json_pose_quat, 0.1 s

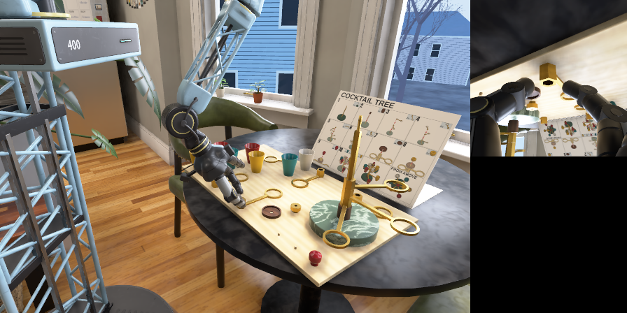R 447 186 55, 52 16 -84, -19 98 7, 37, tips 0 -31 176, 30 125 157, 0 29 178, -30 125 157. Base. Camera 531 -562 513, -11 91 -41, 99 12 -1
{"arm": {"position": [0.447, 0.186, 0.055], "rotation": [0.277, -0.079, 0.956, 0.061], "gripper": 0.037, "thumb": [0.000, -0.031, 0.176], "index": [0.030, 0.125, 0.157], "middle": [0.000, 0.029, 0.178], "ring": [-0.030, 0.125, 0.157]}, "base": [0.000, 0.000, 0.000]}

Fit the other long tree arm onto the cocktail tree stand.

{"arm": {"position": [0.447, 0.187, 0.043], "rotation": [0.276, -0.079, 0.956, 0.062]}}
